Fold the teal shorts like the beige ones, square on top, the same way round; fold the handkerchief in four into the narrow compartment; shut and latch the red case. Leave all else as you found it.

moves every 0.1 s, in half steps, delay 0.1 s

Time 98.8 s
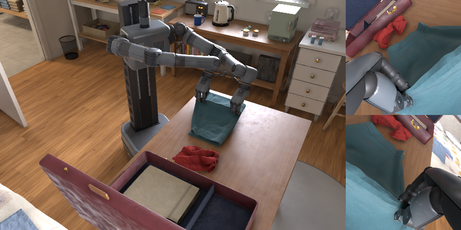C538 R541746596500600500445500416002t516533624i524551625m506553625r487548621e470679603 L581746569500600500555500584002t516467624i524449625m506448625r487451621e568709671

R500498500 L500498500
R500488500 L500488500
R500474502 L500474500
R500458502e498464502 L500458500
R500448502e497454504 L500446500
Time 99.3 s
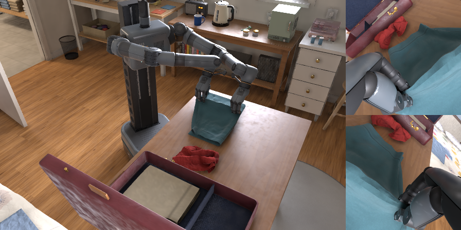C538 R541743596500600500445500416002t516533624i524551625m506553625r487548621e470675603 L581742569500600500555500584002t516467624i524449625m506448625r487451621e568707671

R498442502e499450506 L500442502
R498442502e496450507 L500442500
R500442500e498454510 L500442500
R500442500e494462507 L502442500
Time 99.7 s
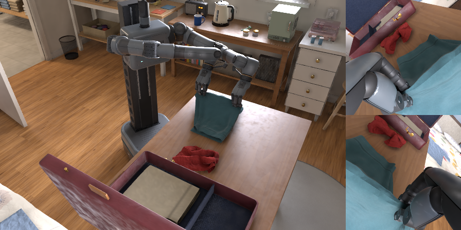C538 R541731596500600500445500416002t516533624i524551625m506553625r487548621e469665604 L581730569500600500555500584002t516467624i524449625m506448625r487451621e569702669

R498442502e494462507 L500444500
R498444502500498500500e494458511 L500442500
R498442500e492460511 L498440500500498500500
R496440501500498500500e489456512 L498440502
